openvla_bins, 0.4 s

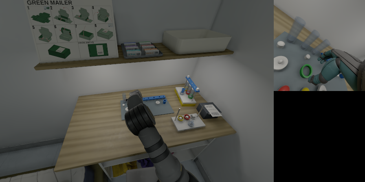R 11 107 869, 1 77 64, 26 -62 74, 54, tips 13 6 105, 18 73 105, 3 73 105. Base. Camera 710, 0 -77 -64

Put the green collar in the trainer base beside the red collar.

127 138 136 128 128 127 173 128 128 128 128 128 128 128 128 128 128 128 128
